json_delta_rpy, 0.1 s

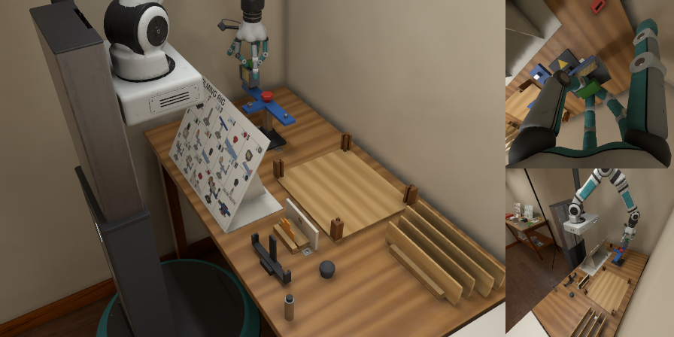R 482 248 240, -7 1 -100, 100 -3 -7, 15, tips 0 -16 145, 96 -31 143, 9 12 145, -8 13 145, -89 -29 145. Base. Camera -225 -1072 1024, 36 68 -64, 87 -49 -4

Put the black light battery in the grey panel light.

{"arm": {"grip": 0.10}}
